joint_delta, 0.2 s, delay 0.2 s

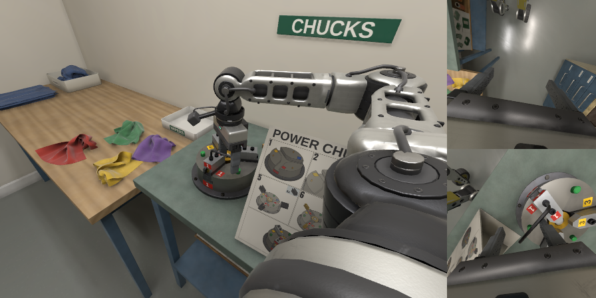R joints 77 89 -79 111 -91 89 -36, 350 -429 1005, 1 0 -100, 85 -53 1, 72. L joints 154 38 -118 94 138 -103 50, 357 188 1307, 0 0 -100, 0 100 0, 110. Torso joints 468. Base. Head -53 36. Camera 93 -70 1357, 49 -65 -58, -79 -61 0

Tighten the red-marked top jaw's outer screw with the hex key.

R496415514510487518527499 B500500500 E500500
